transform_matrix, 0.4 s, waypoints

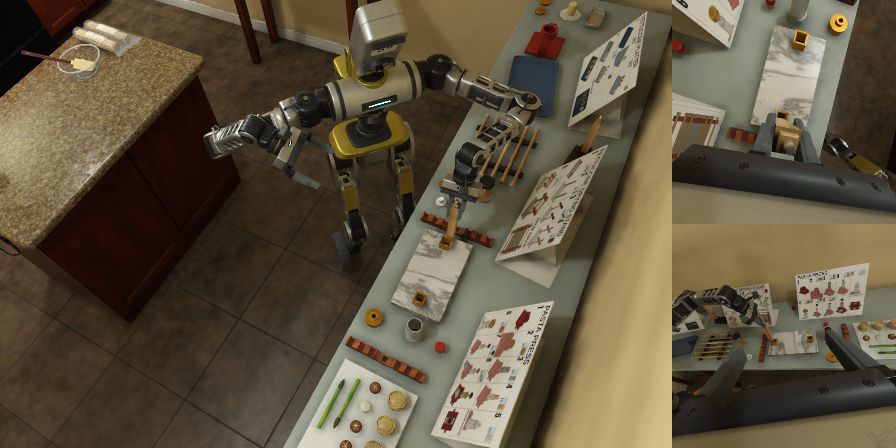R 376 -251 513, 49 72 -49, 82 -58 -2, 110. L 472 116 224, 31 -28 -91, -68 -74 0, 24. Base. Camera 1228 -360 1572, -53 7 -84, 28 95 -10
right matrix: 0.296 0.817 0.495 0.376 0.395 -0.576 0.715 -0.251 0.870 -0.016 -0.493 0.513; gripper: 0.110
left matrix: 0.667 -0.677 0.311 0.472 -0.616 -0.736 -0.280 0.116 0.419 -0.004 -0.908 0.224; gripper: 0.024
base: 0.000 0.000 0.000

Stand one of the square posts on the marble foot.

right matrix: 0.294 0.817 0.496 0.375 0.395 -0.576 0.716 -0.251 0.870 -0.015 -0.492 0.514
left matrix: 0.661 -0.682 0.312 0.475 -0.619 -0.731 -0.287 0.102 0.424 -0.004 -0.906 0.213; gripper: 0.000
